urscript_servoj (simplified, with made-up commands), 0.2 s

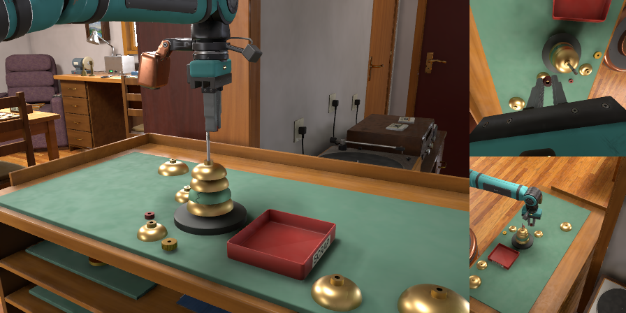R joints -4 13 76 0 91 -99, 785 52 185, -1 0 -100, -98 -22 1, 17. Camera 137 -337 341, 85 45 -28, 47 -89 -1
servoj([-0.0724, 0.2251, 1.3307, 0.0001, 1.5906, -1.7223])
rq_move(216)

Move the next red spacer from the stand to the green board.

servoj([-0.0893, 0.3008, 1.3351, 0.0009, 1.5063, -1.7065])
rq_move(255)
